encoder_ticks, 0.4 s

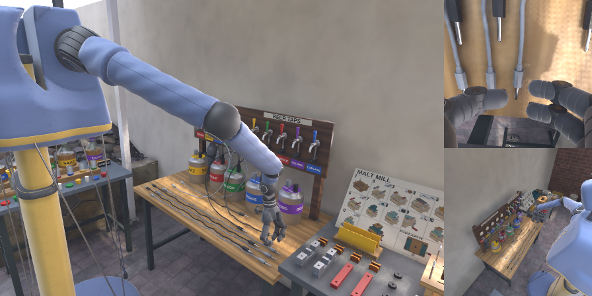R joints 52 58 -89 71 -55 -21 94, 663 -686 50, 1 -22 -98, 99 11 -2, 22, tips 0 -23 159, 15 21 160, -15 21 160. Torso joints 938. Base. Camera -210 -1355 845, 61 73 -31, 77 -63 2
2635,2713,1040,2858,1419,1809,3114,22,0,-23,159,15,21,160,-15,21,160,938,0,0,2048

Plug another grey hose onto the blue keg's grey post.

2612,2677,1046,2800,1450,1817,3110,22,0,-23,159,15,22,160,-15,21,160,938,0,0,2048
